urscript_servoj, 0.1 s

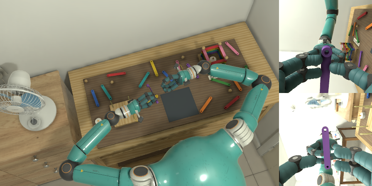R joints 63 73 -30 119 -24 36 -71, 447 -49 256, 1 100 0, 0 0 -100, 27, tips 0 -23 130, 12 21 131, -12 21 131. L joints 80 79 -52 128 -4 21 90, 410 4 254, 1 -100 0, 1 0 -100, 10, tips 0 15 129, 12 -13 130, -12 -13 130. Torso joints 383. Base. Camera -126 249 1585, 40 -13 -91, -43 -90 -7
servoj([1.1034, 1.2801, -0.5156, 2.0748, -0.4154, 0.6269, -1.2412]) # right
rq_move(201) # right
set_thumb([0.000, -0.023, 0.130]) # right
set_index([0.012, 0.021, 0.131]) # right
set_middle([-0.012, 0.021, 0.131]) # right
servoj([1.3878, 1.3766, -0.9055, 2.2381, -0.0698, 0.3720, 1.5700]) # left
rq_move(234) # left
set_thumb([0.000, 0.015, 0.129]) # left
set_index([0.012, -0.013, 0.130]) # left
set_middle([-0.012, -0.013, 0.130]) # left
set_torso([0.383])
set_base([0.000, 0.000, 0.0000])

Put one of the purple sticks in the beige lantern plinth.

servoj([1.1030, 1.2824, -0.5163, 2.0755, -0.4159, 0.6273, -1.2396]) # right
set_thumb([0.000, -0.023, 0.129]) # right
set_index([0.012, 0.022, 0.131]) # right
set_middle([-0.012, 0.022, 0.131]) # right
servoj([1.3819, 1.3750, -0.9024, 2.2357, -0.0668, 0.3763, 1.5690]) # left
rq_move(255) # left
set_thumb([0.000, 0.010, 0.126]) # left
set_index([0.012, -0.008, 0.128]) # left
set_middle([-0.012, -0.011, 0.129]) # left
